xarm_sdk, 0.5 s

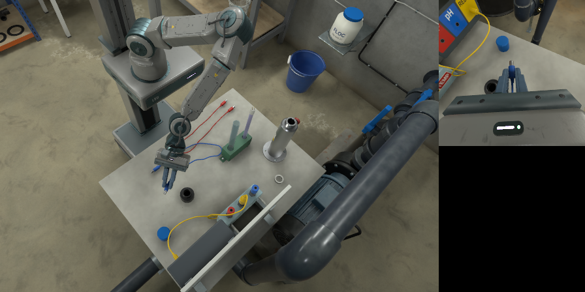R 513 -269 920, 37 -60 -71, -84 -53 1, 12. Base. Camera 834 -416 1867, -29 36 -88, 68 73 7
arm.set_servo_cartesian([513.0, -269.2, 920.1, 179.2, -44.6, -57.1])
arm.set_gripper_position(96)
base.move(0.0, 0.0, 0.0)

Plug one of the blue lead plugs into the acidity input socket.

arm.set_servo_cartesian([584.8, -306.4, 940.9, 179.3, -44.8, -35.3])
arm.set_gripper_position(3)
